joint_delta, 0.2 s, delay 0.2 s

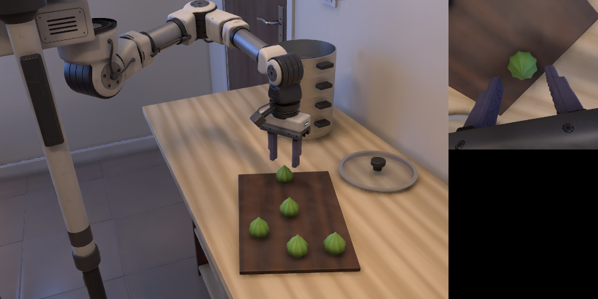R joints -30 97 96 119 87 82 66, 612 -205 74, 0 0 -100, -44 90 0, 52. Torso joints 668. Base. Camera 94 -1033 644, 35 80 -48, 90 -43 -6

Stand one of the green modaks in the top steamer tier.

R507473547494546472496500 B500500500
